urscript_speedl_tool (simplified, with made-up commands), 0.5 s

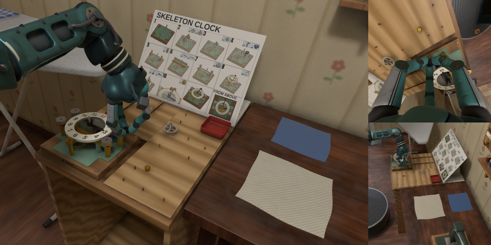R -101 398 518, -1 100 0, -100 -1 -3, 11, tips 0 -13 153, 12 7 152, -13 7 152. Base. Camera 1263, 5 58 81, 100 -9 0

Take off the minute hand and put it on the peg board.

speedl(in_tool([0.070, -0.154, 0.104, 0.00, 0.00, 0.00]), a=5)
rq_move(255)
set_thumb([0.000, 0.003, 0.000])
set_index([-0.003, -0.001, -0.002])
set_middle([0.003, -0.003, -0.002])
set_base([0.000, 0.000, 0.000])
